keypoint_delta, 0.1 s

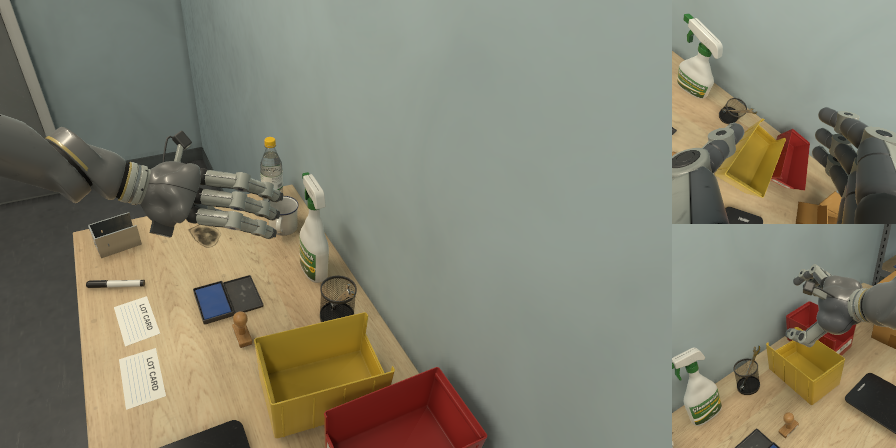R -119 510 645, 85 47 23, 51 -64 -57, 97, tips 0 -67 176, 30 54 178, 0 54 178, -30 54 178. Camera 903, 2 63 78, 100 -4 0

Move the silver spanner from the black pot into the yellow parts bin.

R514519516500507466488520512t500510500i500488500m500488500r500488500
